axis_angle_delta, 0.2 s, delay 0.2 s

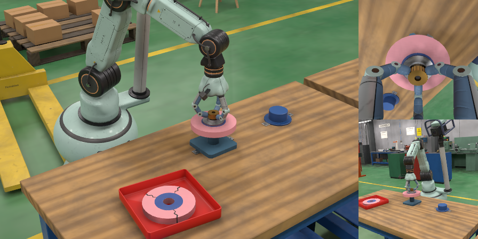R 417 175 962, 0 0 -100, -100 -2 0, 34, tips 0 -26 132, 21 12 133, -22 13 133. Base. Camera 1614 -777 1786, -72 49 -48, 57 82 -2

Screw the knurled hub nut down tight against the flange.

position: 0.0 0.0 -0.1; rotation: 0.00 0.00 -1.00 47.3; gripper: 1.6; thumb: 0.0 2.1 -1.3; index: -2.5 -1.4 -2.1; middle: 2.6 -1.6 -2.2
base: 0.0 0.0 0.0
